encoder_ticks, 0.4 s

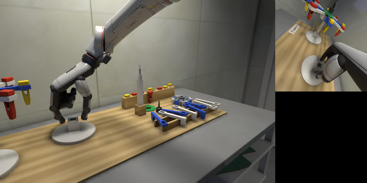R joints -26 53 61 24 65 -102, 663 445 75, -1 0 -100, 0 100 0, 31, tips 21 30 177, 21 103 178, 9 62 106, -14 57 94, -30 55 85. Torso joints 461. Base. Camera 64 407 329, 91 -31 -29, -33 -94 -2
1747,2656,2740,2316,2785,888,31,21,30,177,21,103,178,9,62,106,-14,57,94,-30,55,85,461,0,0,2048

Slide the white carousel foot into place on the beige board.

1747,2667,2748,2331,2768,878,31,21,30,177,21,103,178,9,62,106,-14,57,94,-30,56,85,461,0,0,2048
